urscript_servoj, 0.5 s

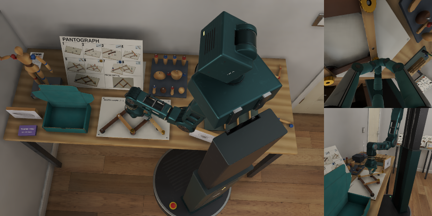R joints -34 4 91 5 -86 150, 325 134 863, -20 -44 -87, -38 -79 49, 0, tips 0 -3 151, 8 4 154, -8 4 153. Torso joints 812. Base. Camera -245 355 2328, 36 -19 -92, -48 -88 0
servoj([-0.5984, 0.0679, 1.5964, 0.0900, -1.4993, 2.6116])
rq_move(255)
set_thumb([0.000, -0.003, 0.151])
set_index([0.008, 0.004, 0.154])
set_middle([-0.008, 0.004, 0.153])
set_torso([0.812])
set_base([0.000, 0.000, 0.0000])

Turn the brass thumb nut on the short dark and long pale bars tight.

servoj([-0.5980, 0.0551, 1.6397, 0.0922, -1.5299, 2.6163])
set_thumb([0.000, 0.004, 0.147])
set_index([-0.008, -0.005, 0.145])
set_middle([0.007, -0.004, 0.145])
set_base([0.000, 0.000, 0.0005])
